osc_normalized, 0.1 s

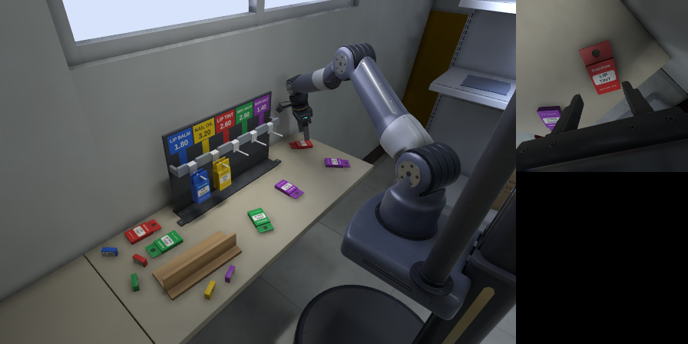R 601 -274 69, -14 -19 -97, 82 -57 0, 64. Base. Camera -53 747 737, 54 -60 -59, -73 -68 2

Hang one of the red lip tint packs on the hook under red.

[0.005, -0.012, -0.018, -0.008, 0.004, -0.001, -0.16, 0.000, 0.000, 0.000]
